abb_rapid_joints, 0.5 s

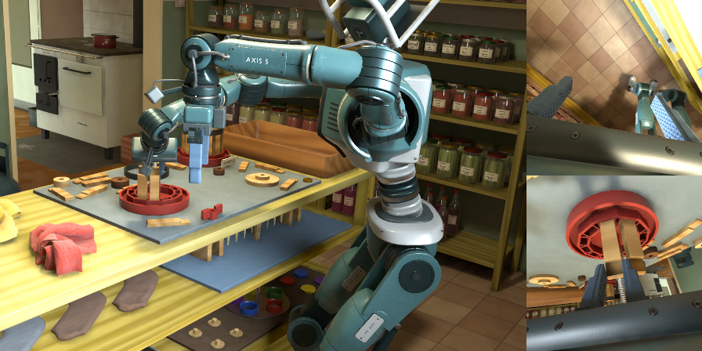R joints 92 -15 -119 36 -97 101 -51, 580 -68 935, 11 -66 -74, 99 17 0, 23. L joints -20 117 26 96 115 -91 17, 410 430 1100, 0 0 -100, 0 -100 0, 110. Torso joints 389. Base. Camera 286 1582 1446, 0 -96 -29, -100 -2 6
T_ROB_R: MoveAbsJ [91.6,-15.1,-119.3,36.0,-97.3,101.1,-51.1], vmax, fine, tool0;
T_ROB_R: g_MoveTo 22.6;
T_ROB_L: MoveAbsJ [-20.4,116.7,26.4,96.5,115.1,-90.7,17.5], vmax, fine, tool0;
T_ROB_L: g_MoveTo 110.0;
Set_torso [388.8];
Set_base [0.0,0.0,0.0];

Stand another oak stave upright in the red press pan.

T_ROB_R: MoveAbsJ [91.3,-15.1,-119.2,35.8,-97.2,100.8,-51.1], vmax, fine, tool0;
T_ROB_R: g_MoveTo 37.6;
Set_base [-0.2,0.0,0.0];
